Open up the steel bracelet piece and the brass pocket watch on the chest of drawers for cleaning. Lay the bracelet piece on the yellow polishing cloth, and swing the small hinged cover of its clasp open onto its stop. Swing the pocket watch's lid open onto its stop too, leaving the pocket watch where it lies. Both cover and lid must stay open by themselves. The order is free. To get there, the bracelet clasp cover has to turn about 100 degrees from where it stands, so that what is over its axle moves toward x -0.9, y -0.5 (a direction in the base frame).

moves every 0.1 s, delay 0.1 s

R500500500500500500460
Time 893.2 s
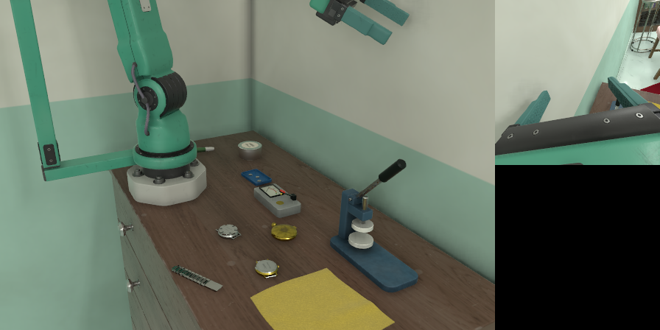C524 R559523434580546462452512413110

R495506497510507497460
R487515493527518493460
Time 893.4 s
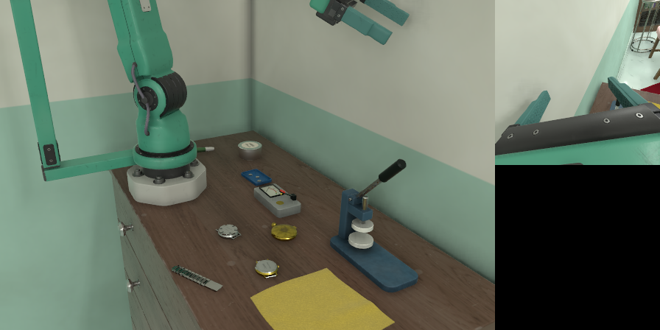C524 R559523434580547462452512413110

R479523489541529489460
R475528486547535487460
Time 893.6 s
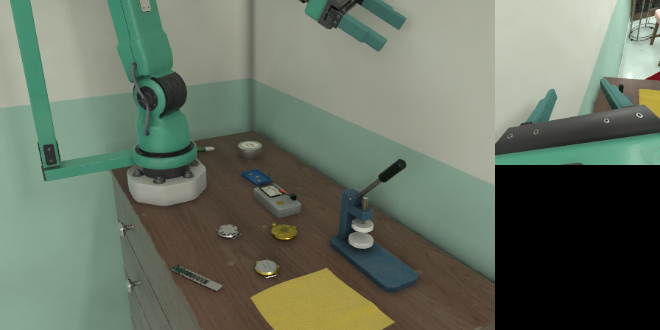C524 R557526433578550462443530423072

R474529485548538485465
R474529485547540485500
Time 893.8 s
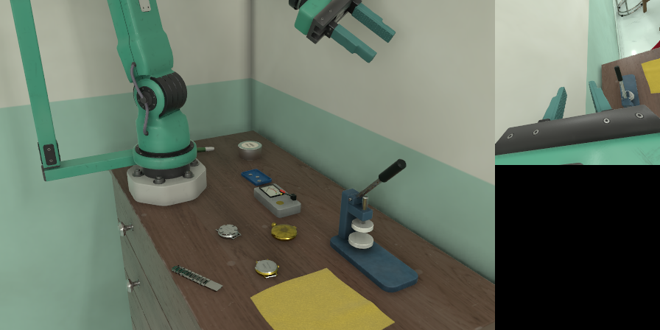C524 R552531430574555460433554449033

R474529485546542484500
R474529485545544484500
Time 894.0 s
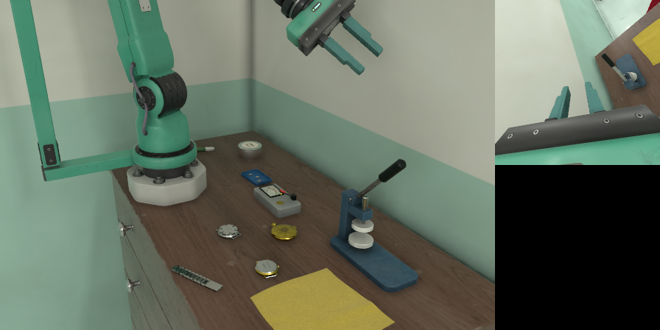C524 R548536428569559459430570484029

R474529485544545484500
R474528485542547483500
